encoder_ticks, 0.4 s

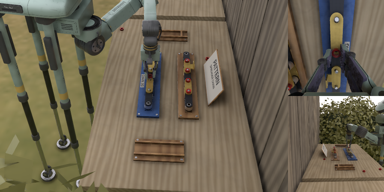R joints -58 109 69 132 62 92 4, 537 -76 89, 0 0 -100, -99 -15 0, 20. Torso joints 619. Base. Camera 777 -1319 1125, -16 71 -68, 98 21 -1
1384,3290,2834,3551,2754,3091,2089,20,619,0,0,2048

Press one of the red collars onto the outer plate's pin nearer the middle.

1384,3288,2840,3556,2760,3086,2087,10,619,0,0,2048
